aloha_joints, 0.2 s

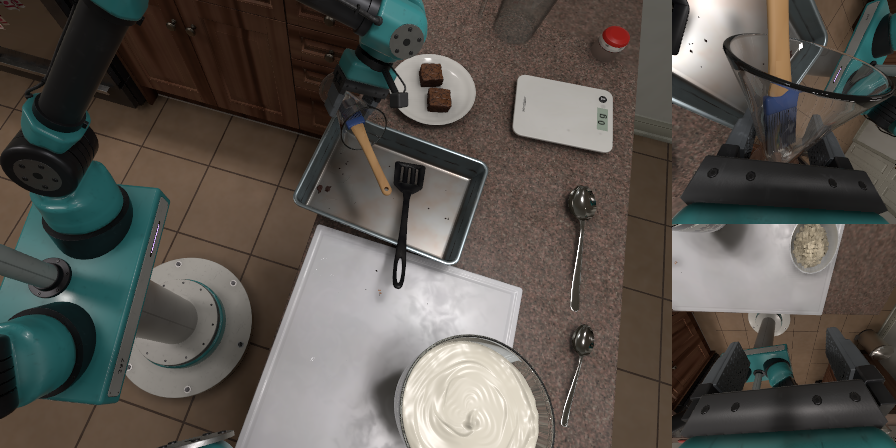R joints -14 14 87 -20 84 18, 551 -294 334, 0 0 -100, 0 -100 0, 94. L joints 5 32 81 4 88 107, 581 342 138, -36 -42 -83, -85 -23 48, 60. Camera 600 -145 812, -2 35 -94, 100 10 1
[0.093, 0.561, 1.419, 0.072, 1.539, 1.869, 0.63, -0.252, 0.249, 1.527, -0.341, 1.463, 0.305, 1.00]

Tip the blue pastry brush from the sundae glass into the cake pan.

[0.055, 0.594, 1.446, -0.021, 1.516, 2.006, 0.53, -0.251, 0.250, 1.527, -0.341, 1.462, 0.305, 1.00]
